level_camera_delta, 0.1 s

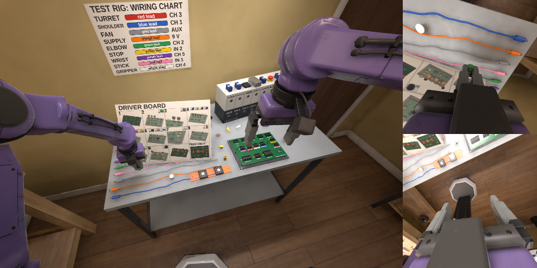R 171 303 260, 0 100 0, 100 0 5, 94. L -280 611 368, 0 100 0, -96 0 -29, 12. Base. Camera 1544, 0 74 68, 100 0 0

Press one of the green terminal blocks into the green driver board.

R500500500500500500500 L500439499499500500488
